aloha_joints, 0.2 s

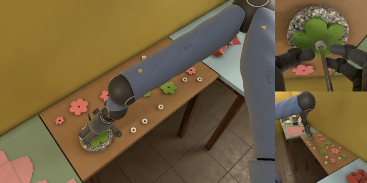R joints -7 109 -3 129 -53 -13 73, 613 -561 54, 44 -7 -90, 50 85 18, 21, tips 0 -24 159, 15 25 161, -15 14 159. Torso joints 546. Base. Camera 378 -192 893, 8 -57 -82, -99 -13 0
[-0.120, 1.894, -0.058, 2.258, -0.930, -0.226, 1.274, 0.14, 0.000, -0.024, 0.159, 0.015, 0.025, 0.161, -0.015, 0.014, 0.159, 0.546, 0.000, 0.000, 0.000]

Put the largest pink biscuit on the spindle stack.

[-0.052, 1.930, -0.058, 2.264, -0.964, -0.159, 1.299, 0.16, 0.000, -0.024, 0.159, 0.015, 0.023, 0.160, -0.015, 0.021, 0.160, 0.546, 0.000, 0.000, 0.000]
